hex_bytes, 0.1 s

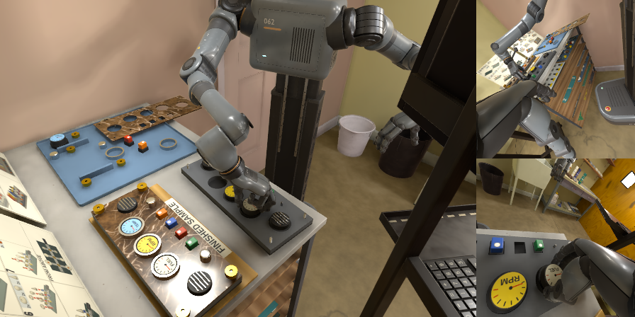R 46 603 601, -6 100 3, 100 6 -4, 42, tips 17 16 123, 26 75 124, 6 75 125, -14 43 56. L 496 531 800, 0 100 0, 100 0 8, 96, tips 17 13 122, 29 -106 123, 6 -107 125, -18 -107 121. Base. Camera 1533, 1 60 80, 100 -1 0

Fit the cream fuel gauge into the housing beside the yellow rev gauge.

8067F08267D87DA801B5C800800800800800800800800800800800800800800800800800800000800800800800800800800800800800800800800800800
